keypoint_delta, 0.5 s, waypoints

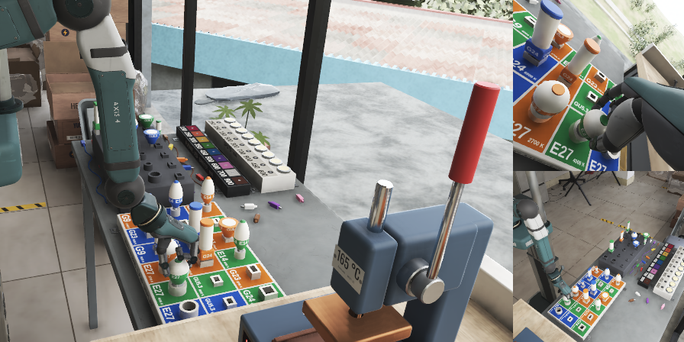R -106 691 946, 0 100 0, 96 0 29, 23, tips 0 19 123, 22 70 125, 6 44 69. Base. Camera 787, 4 42 90, 100 -10 0

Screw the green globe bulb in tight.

R501499496494500500503500501t517496501i491506500m500500500 B500500500
